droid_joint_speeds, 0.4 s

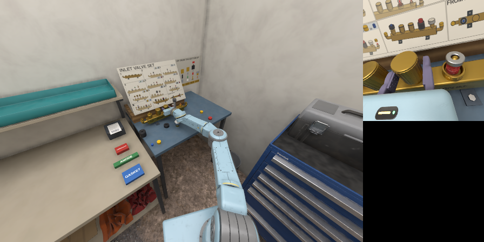R joints 26 93 87 59 4 -13 93, 911 77 914, 92 38 -8, 38 -93 0, 45. Torso joints 460. Head -13 38. Camera 23 165 1460, 76 -18 -62, -23 -97 0

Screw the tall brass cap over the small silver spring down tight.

[0.12, 0.00, 0.01, 0.34, 0.08, -0.25, 0.03, 0.40, 0.000, 0.00, 0.00]
